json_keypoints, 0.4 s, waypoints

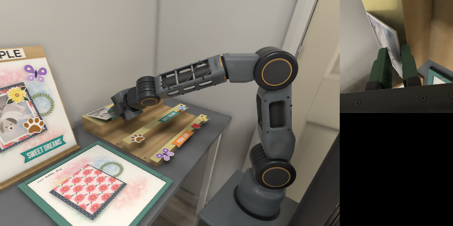R 550 241 82, 75 13 -64, -64 -11 -76, 17. Base. Camera 6 596 416, 57 -69 -45, -74 -66 8
{"arm": {"points": [460.0, 225.5, 159.5, 562.2, 243.2, 96.3, 538.7, 239.2, 68.0]}, "base": [0.0, 0.0, 0.000]}

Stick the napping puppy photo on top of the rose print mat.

{"arm": {"points": [454.2, 225.1, 179.5, 551.1, 241.8, 110.0, 538.0, 239.6, 94.3]}}
